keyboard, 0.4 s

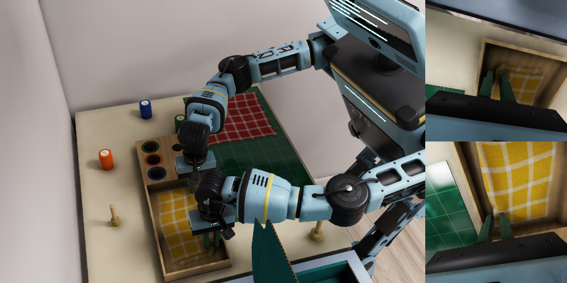R -43 1033 876, 0 100 -5, -97 -2 -26, 16. L 4 1034 688, 0 100 -5, -96 -1 -26, 16. Base. Camera 1066, 0 69 72, 100 -1 0

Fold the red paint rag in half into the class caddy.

R> a12 r46 w7 q9 l1 z24 L> d11 r45 w24 q8 l1 z24
